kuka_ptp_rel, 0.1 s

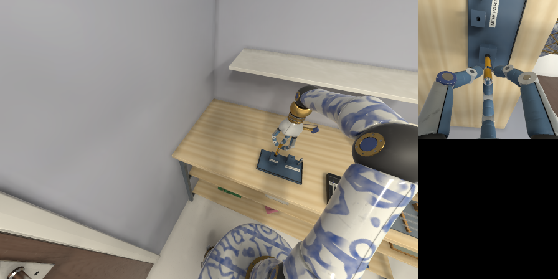R joints 12 33 29 83 -17 68 -139, 567 64 152, -1 0 -100, -93 37 1, 21, tips 0 -19 147, 16 9 147, -16 9 147. Torso joints 451. Base. Camera 12 183 694, 61 28 -74, 41 -91 0

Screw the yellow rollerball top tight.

PTP_REL {A1 1.35, A2 0.23, A3 2.06, A4 0.43, A5 -1.32, A6 -0.14, A7 -8.54}
